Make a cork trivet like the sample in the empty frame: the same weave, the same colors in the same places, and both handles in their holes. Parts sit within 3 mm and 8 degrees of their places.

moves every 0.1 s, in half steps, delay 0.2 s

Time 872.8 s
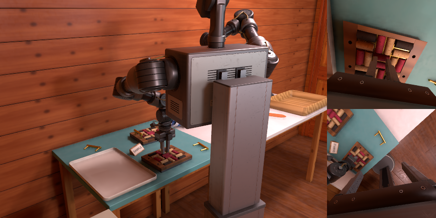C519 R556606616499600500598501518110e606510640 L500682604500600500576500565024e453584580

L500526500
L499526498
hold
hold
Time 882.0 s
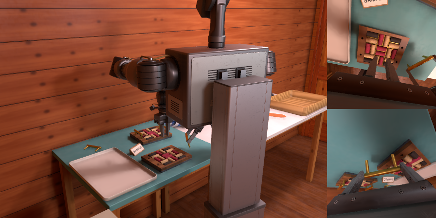C519 R532671627442581493511500401099e621577646 L501656604500600500576500565024e450560585

R473494470489436527500
R468496467487440526500
R461498465486448521500
R466508471490466513500
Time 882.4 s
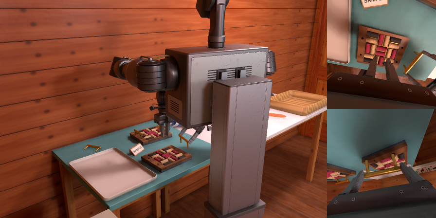C519 R526670621437568461552500415099e616579646 L501656604500600500576500565024e450560585

R475514479
R488514489
R496510495
hold
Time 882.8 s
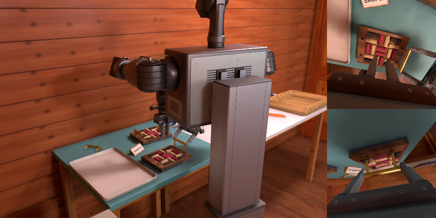C519 R520673617440562449565500424099e607583645 L500656604500600500576500565024e450560585

hold
hold
hold
hold
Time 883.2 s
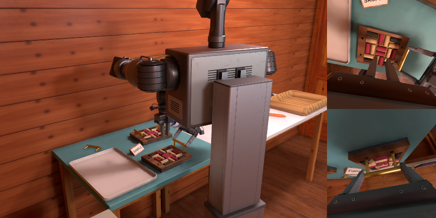C519 R521674617440562449564500423099e607583645 L501656604500600500576500565024e450560585

hold
R502502499
R499506498
R499508498
R499508498
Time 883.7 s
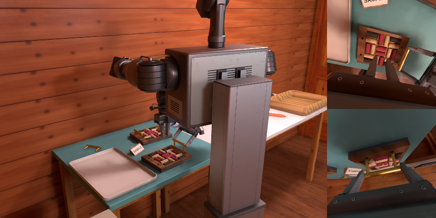C519 R521674617440562449564500423099e607584644 L501656604500600500576500565024e450560585

R500510500
R502512499
R502508499
hold
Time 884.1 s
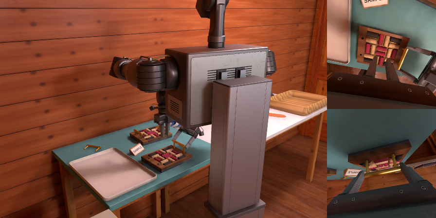C519 R520676617440562449564500423099e606585644 L501656604500600500576500565024e450560585

hold
hold
hold
R500508500
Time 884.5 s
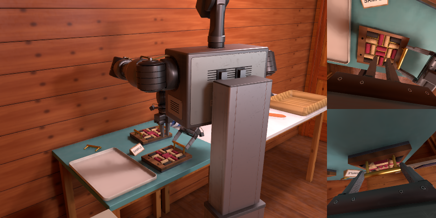C519 R520677617440562449564500423099e606586644 L500656604500600500576500565024e450560585

R500516500
R500518500
R500512500
R499508498
R502504499501500502500
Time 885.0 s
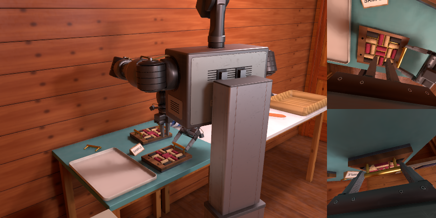C519 R520679617440562449564500423099e605588643 L501656604500600500576500565024e450560585

hold
hold
hold
R499502498
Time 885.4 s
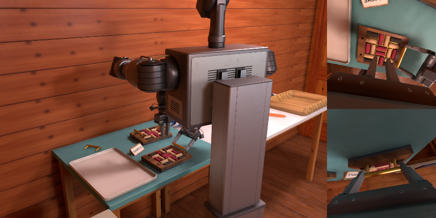C519 R520679617440561449564500423099e606588643 L501656604500600500576500565024e450560585

R499500498502500499511
hold
hold
hold
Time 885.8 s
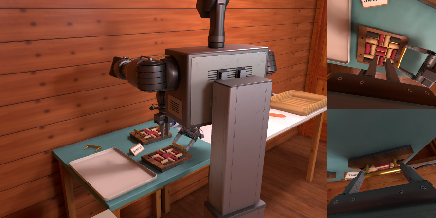C519 R520679617440562449564500423103e605588643 L501656604500600500576500565024e450560585

R502496499
R503484500
R501470502
R500456500e510466512
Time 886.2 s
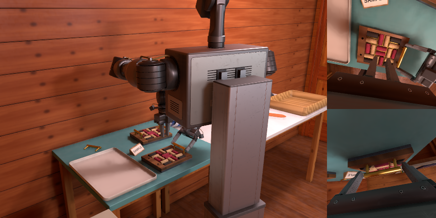C519 R520679616440562449564500424110e606587643 L501656604500600500576500565024e450560585

R499450498e509460514
R500454500
R500462500
R500478500
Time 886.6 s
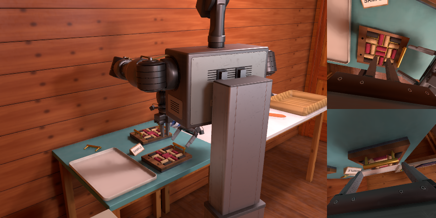C519 R520672617440562450564500423110e607582645 L501656604500600500576500565024e450560585

hold
hold
hold
B500500497
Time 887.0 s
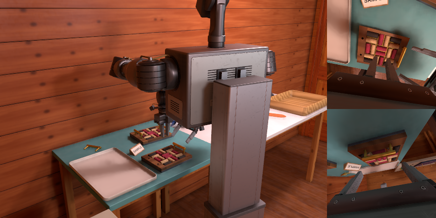C519 R520667617440562449564500423110e609578646 L501656604500600500576500565024e450560585

B500500489
B500500478
B500500465
B500500454
R506498501 L506500501 B500500444
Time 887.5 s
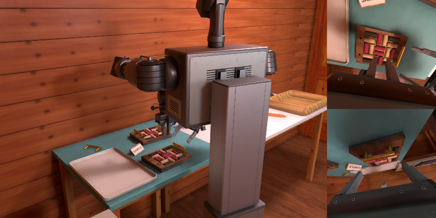C519 R525667618438562452561500421110e616578643 L504656606500600500579500562024e455560590

B500500435
B500500429
B500500423
B500500421
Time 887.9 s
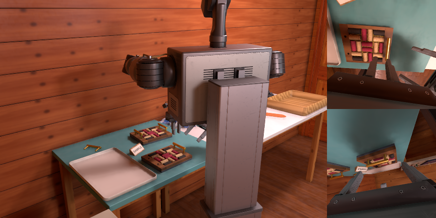C519 R544667622431562463547500412110e639578630 L522656614500600500588500547024e471560608

B500500419
L500498500 B500500420
R500500500 B501500422
B501500426
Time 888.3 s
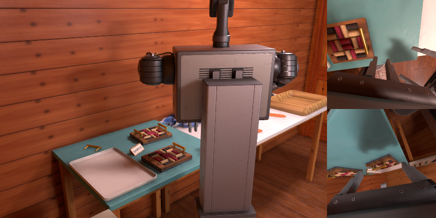C519 R570667622424562480525500403110e665578607 L546656619500600500597500526024e496560625

B500500431
B500500440
B500500450
B500500460
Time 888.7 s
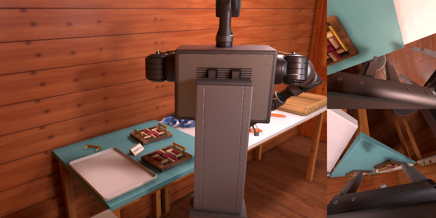C519 R593667617422562496504500400110e682578584 L569656619500600500600500505024e520560635

R496500501 B500500471
L496500501 B500500483
R496500501
L496500501
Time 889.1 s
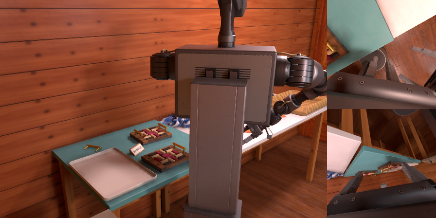C519 R603667612422562504494500400110e687578573 L580656617500600500600500495024e530560637

hold
hold
hold
R502480499 L478498502500500500540
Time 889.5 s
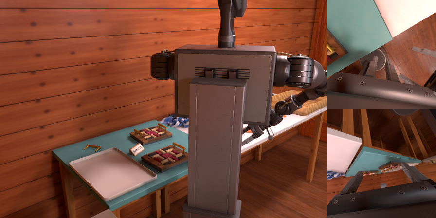C519 R604667612422562505493500400110e688578572 L580656617500600500600500494024e531560637

R502458499 L451498506500500500540
R509434498501502492500 L419496512500500500540
R519424492498504481500 L398494514497502500540
R535420489495510463500 L381492515497504500540
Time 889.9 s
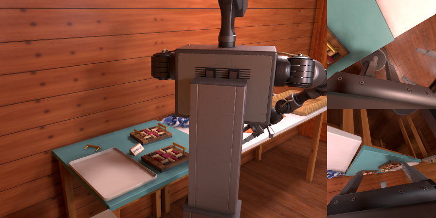C519 R604662612422562505493500400110e690573571 L575656617500600500600500494038e523560640

R549424484493514447500 L369492517496504501540
R557428482492516439500 L365492515493504501536e364482505
R565430478489516436500e461362532 L363492516493506501500
R566430477487516436500e444366536 L365492515493508501500
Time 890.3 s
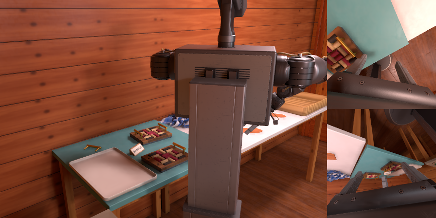C519 R612647609442581508486500401110e692551573 L551654621500600498600500491095e498558643

R569428477487516436500e438386532 L365492515493508501500
R566430477486514442500e439406527 L365494518491506502500
R560434479486512452500 L366494516491506502500
R549446484489508468500 L366492516493508504500
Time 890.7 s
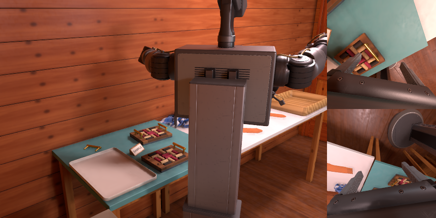C519 R625633605480598505475500403110e683528578 L524653624499600493599500487110e470554638

R535460487493506482500 L365492515494508502500
R518480490 L366492516493508501500
R507492496 L366492516491506502500
R502500499 L366492516493508504500
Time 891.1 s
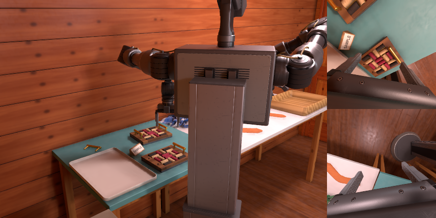C519 R633623602500600500469500405110e678519577 L498652627498599488598500482110e445552625

L367492518493508504500e430492436
L365492518494508502500e437490435
L365492518494508502500
L363492516493508504500
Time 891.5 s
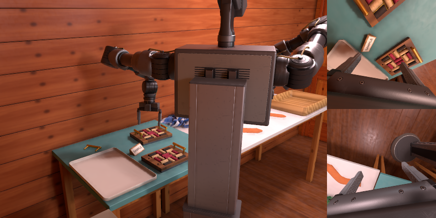C519 R633623602500600500469500405110e678518577 L471650631496598483597500477110e430550612

L365492518493508504500
L365492518493508504500
L363492519493508504500
L366492519494506505500
